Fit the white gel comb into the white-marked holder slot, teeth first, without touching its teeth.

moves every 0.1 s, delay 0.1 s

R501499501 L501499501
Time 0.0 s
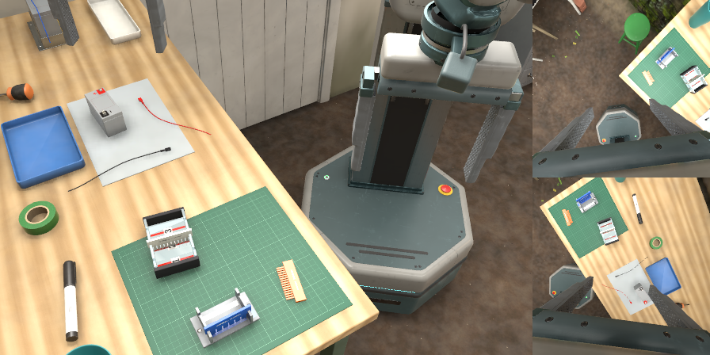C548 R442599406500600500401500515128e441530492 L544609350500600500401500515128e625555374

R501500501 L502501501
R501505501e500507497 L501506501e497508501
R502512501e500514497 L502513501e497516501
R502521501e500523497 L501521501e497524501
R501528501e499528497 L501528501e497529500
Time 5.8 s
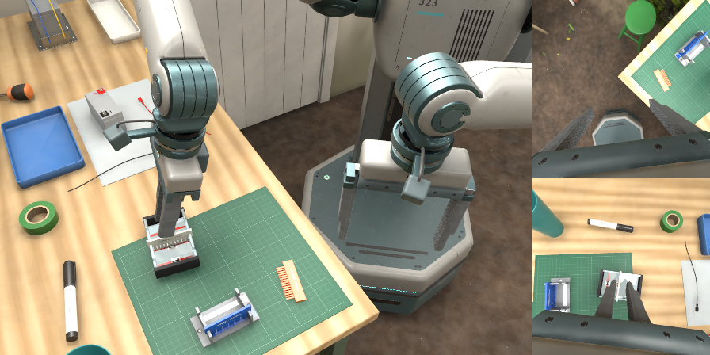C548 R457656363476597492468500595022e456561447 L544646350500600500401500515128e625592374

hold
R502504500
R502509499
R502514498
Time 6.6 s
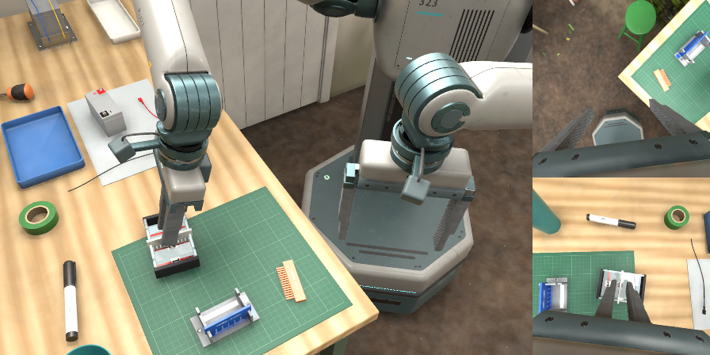C548 R457661362476597492467500594022e456562445 L544646350500600500401500515128e625592374

hold
hold
hold
R501498501500500500478
hold
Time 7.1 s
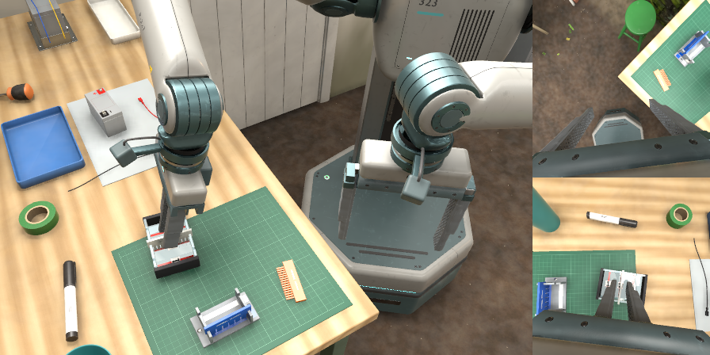C548 R457663362476597492467500594022e456563444 L544646350500600500401500515128e625592374

hold
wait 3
R501498501
R501493501
R501487501
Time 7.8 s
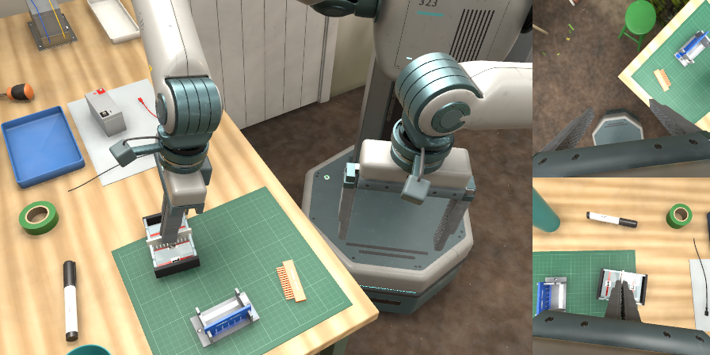C548 R457662362476597492467500594003e456563444 L544646350500600500401500515128e625592374

R501478501
R503472498
R512470487500498501500e504501492
R522472473500496501500e511503479
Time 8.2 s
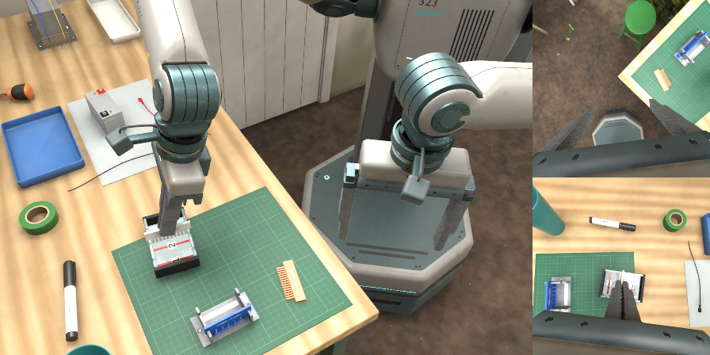C548 R458656362476597492467500594003e457561446 L544646350500600500401500515128e625592374

R533481459500494501500e516511464
R538490451500492500500e522514455
R540496450499492500500e525514454
R538498453499492500500
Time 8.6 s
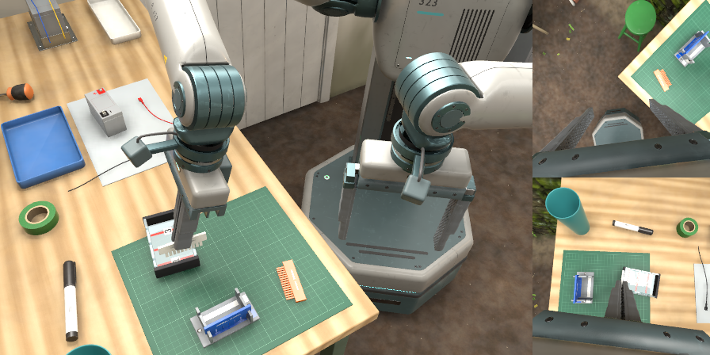C548 R467650349476597491461499592003e461563437 L544646350500600500401500515128e625592374

R534499459499493500500 L501498502
R529500465499494500500e522514467
R521506475499496500500e512519475
R514511484499497500500e504521482
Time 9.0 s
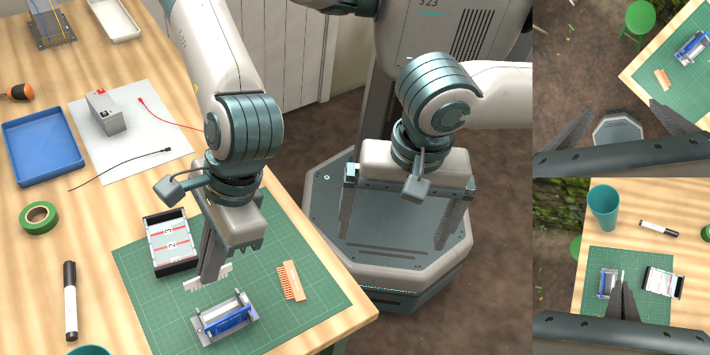C548 R478650335477597489454499589003e470566424 L544646350500600500401500515128e625592374

R507514492
R504511497
R502507500
hold
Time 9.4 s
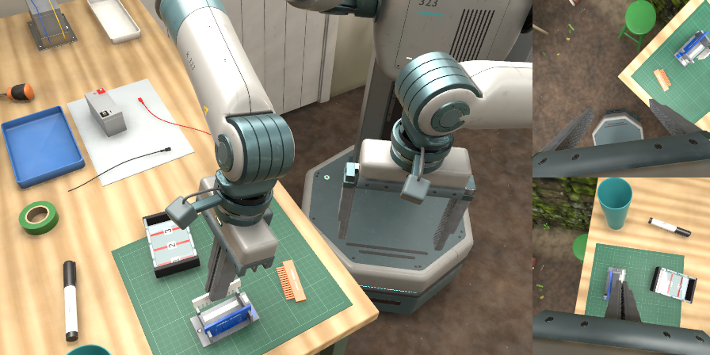C548 R480655332477597488452500588003e470571420 L544646350500600500401500515128e625592374

hold
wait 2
R501502501
R501505501
R501507501500499500500
